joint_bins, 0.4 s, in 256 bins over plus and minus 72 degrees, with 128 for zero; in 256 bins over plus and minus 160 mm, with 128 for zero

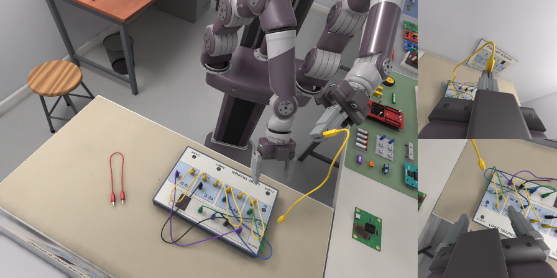R joints -34 23 14 103 118 -11 -106, 502 67 178, 55 17 -82, 32 -95 1, 90. L joints 1 -11 16 119 118 34 -106, 510 84 427, 84 -49 -25, -36 -84 41, 3. Torso joints 727. Base. Camera 844 -139 806, -56 -1 -83, -20 97 12

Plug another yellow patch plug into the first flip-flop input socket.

128 128 128 128 128 128 128 245 128 128 128 128 128 128 128 0 128 128 128 128
